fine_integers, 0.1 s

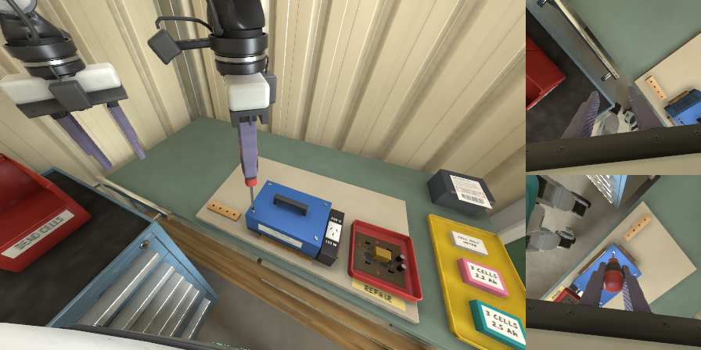R 403 74 268, 0 0 -100, 94 34 0, 29. L 400 349 256, 0 0 -100, 68 -74 0, 53. Base. Head 8 45. Camera 151 11 497, 70 10 -71, 14 -99 0
40338,7442,26802,-18026,-25717,72,2856,40030,34949,25636,29271,11373,45,5350,0,0,0,1383,7869

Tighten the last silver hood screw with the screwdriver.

40250,7331,26802,-11273,-29325,74,0,39979,34929,25620,29271,11376,44,5350,1,-1,-3,1387,7868
